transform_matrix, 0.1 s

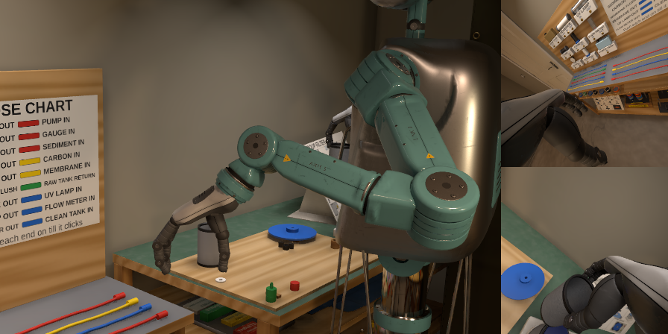R 349 -603 302, 1 0 -100, 95 -33 1, 69, tips 15 5 124, 24 89 125, 7 89 125. L 246 500 279, 0 1 -100, -87 -50 0, 77, tips 15 -1 124, 24 -93 126, 7 -93 126. Base. Camera -259 1374 658, 42 -89 -21, -90 -43 3
right matrix: 0.326 0.945 0.007 0.349 0.945 -0.326 0.002 -0.603 0.004 0.006 -1.000 0.302; gripper: 0.069; thumb: 0.015 0.005 0.124; index: 0.024 0.089 0.125; middle: 0.007 0.089 0.125
left matrix: 0.500 -0.866 -0.001 0.246 -0.866 -0.500 0.005 0.500 -0.005 -0.002 -1.000 0.279; gripper: 0.077; thumb: 0.015 -0.001 0.124; index: 0.024 -0.093 0.126; middle: 0.007 -0.093 0.126
base: 0.000 0.000 0.000

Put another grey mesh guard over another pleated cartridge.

right matrix: 0.399 0.917 -0.002 0.322 0.917 -0.399 -0.001 -0.654 -0.001 -0.001 -1.000 0.305; gripper: 0.054; thumb: 0.016 0.016 0.124; index: 0.024 0.083 0.125; middle: 0.007 0.083 0.125
left matrix: 0.500 -0.866 -0.002 0.246 -0.866 -0.500 0.006 0.500 -0.006 -0.001 -1.000 0.279; index: 0.024 -0.094 0.126
